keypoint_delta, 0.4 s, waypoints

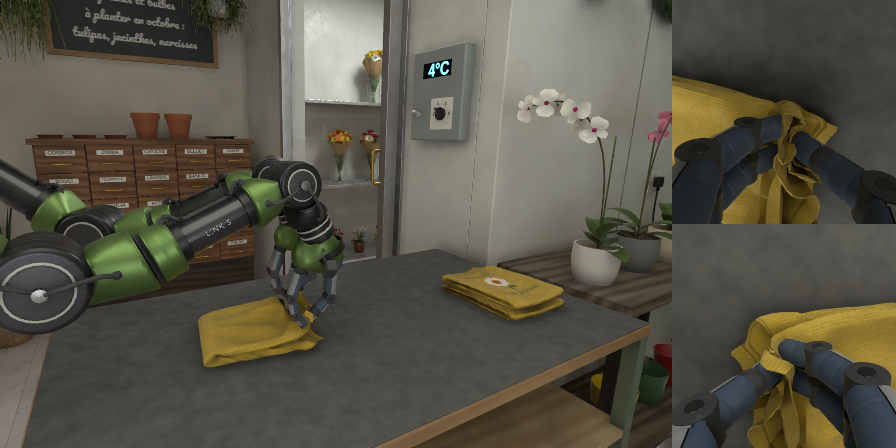R -52 310 651, -21 98 -3, -90 -21 -38, 0, tips 0 -7 146, 12 5 147, -12 7 148. L -96 311 763, -18 98 -13, 91 21 35, 1, tips 0 12 145, 12 -6 147, -12 -7 147. Base. Camera 1166, 0 22 98, 100 -1 0

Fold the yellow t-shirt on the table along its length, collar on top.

R501501499499500500499500500t500529483i500479489m500477487 L500501500496500499505502502t500472484i500522488m500522488 B500500500
